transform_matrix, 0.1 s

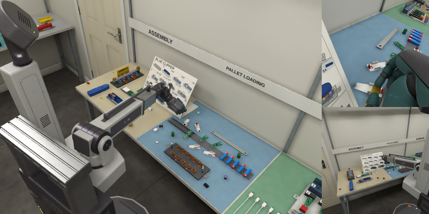R 716 -70 904, 34 -1 -94, -4 -100 0, 0, tips 18 34 104, 19 60 104, 7 35 82, -8 30 74, -18 31 66. Base. Camera -434 -749 2065, 62 45 -65, 59 -81 -1
matrix: 0.940 -0.039 0.339 0.716 -0.038 -0.999 -0.011 -0.070 0.339 -0.002 -0.941 0.904; gripper: 0.000; thumb: 0.018 0.034 0.104; index: 0.019 0.060 0.104; middle: 0.007 0.035 0.082; ring: -0.008 0.030 0.074; little: -0.018 0.031 0.066
base: 0.000 0.000 0.000

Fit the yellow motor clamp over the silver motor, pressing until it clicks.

matrix: 0.940 -0.040 0.340 0.715 -0.038 -0.999 -0.012 -0.069 0.340 -0.002 -0.940 0.904; thumb: 0.018 0.034 0.103; index: 0.019 0.059 0.103; middle: 0.007 0.035 0.081; ring: -0.009 0.030 0.073; little: -0.017 0.032 0.067
base: -0.011 0.039 -0.002
